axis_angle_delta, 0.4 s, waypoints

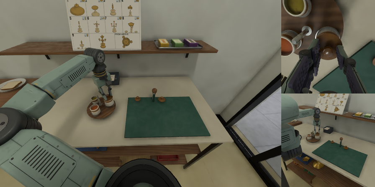R 682 242 123, 0 0 -100, 74 -67 0, 31. Base. Camera 239 5 553, 73 4 -68, 6 -100 0

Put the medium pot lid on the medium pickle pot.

position: 1.1 -5.0 3.2; rotation: 0.80 -0.26 -0.54 0.2; gripper: 3.4
base: 0.1 0.0 0.0
